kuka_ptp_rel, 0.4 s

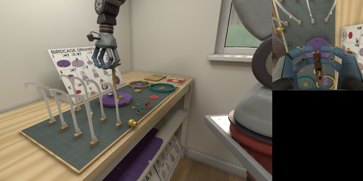R joints 42 29 96 10 56 -8, 744 -354 983, 10 11 -99, 77 -64 1, 12, tips 19 -14 131, 18 14 130, -18 14 131, -18 -15 131. Torso joints 378. Base. Camera 641 311 1105, -4 -94 -33, -100 5 -2

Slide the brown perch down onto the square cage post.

PTP_REL {A1 1.16, A2 0.29, A3 -0.48, A4 3.22, A5 1.05, A6 -1.68}
GRIP(12.3)
SET_ring({ring_x 0.0, ring_y 1.0, ring_z 0.0})
